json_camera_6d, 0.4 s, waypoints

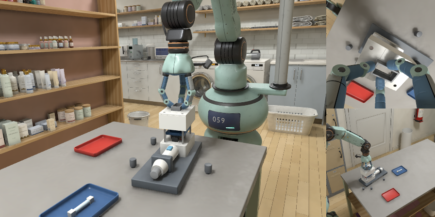R 47 -15 748, 2 97 25, -34 25 -91, 26, tips 0 -20 145, 19 10 145, -19 10 145. Base. Camera 1145, -3 -97 -26
{"arm": {"position": [0.047, -0.015, 0.748], "rotation": [0.939, 0.068, -0.338, -0.344, 0.246, -0.906], "gripper": 0.026, "thumb": [0.000, -0.020, 0.145], "index": [0.019, 0.010, 0.145], "middle": [-0.019, 0.010, 0.145]}, "base": [0.000, 0.000, 0.000]}

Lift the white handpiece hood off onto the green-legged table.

{"arm": {"position": [0.076, -0.060, 0.733], "rotation": [0.943, 0.062, -0.328, -0.333, 0.248, -0.910], "gripper": 0.011, "thumb": [0.000, -0.006, 0.138], "index": [-0.002, -0.001, 0.133], "middle": [0.002, -0.001, 0.133]}, "base": [0.000, 0.000, 0.000]}
